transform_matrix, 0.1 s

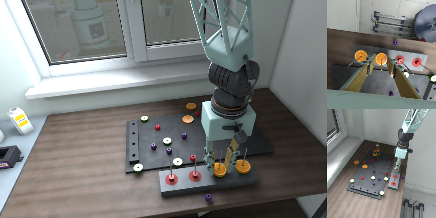R 678 -349 72, 0 0 -100, -53 85 0, 43. Base. Camera 218 -412 659, 69 38 -61, 43 -90 -7
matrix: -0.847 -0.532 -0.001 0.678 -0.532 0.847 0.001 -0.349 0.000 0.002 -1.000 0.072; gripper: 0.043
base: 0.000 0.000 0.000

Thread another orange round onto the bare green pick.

matrix: -0.847 -0.532 -0.003 0.678 -0.532 0.847 0.002 -0.349 0.001 0.003 -1.000 0.070; gripper: 0.060
